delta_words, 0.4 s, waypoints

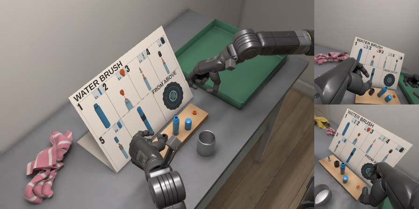R 128 865 784, -10 96 -24, -92 0 40, 17, tips 17 24 106, 17 68 108, 6 43 74, -10 40 66, -22 39 59. L -24 800 562, 32 52 79, 91 6 -40, 2, tips 16 -34 123, 17 -58 123, 6 -43 73, -10 -40 65, -21 -39 59. Camera 1008, -2 76 65, 100 2 0

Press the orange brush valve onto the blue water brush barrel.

R left 17 down 21 away 6 tipaway 0 close 2t501502500i500500499m500501500r500500499l501500501 L right 3 down 68 away 34 tipnear 5 tipright 1 open 11t499506501i498492502m500500502r500500501l500500501
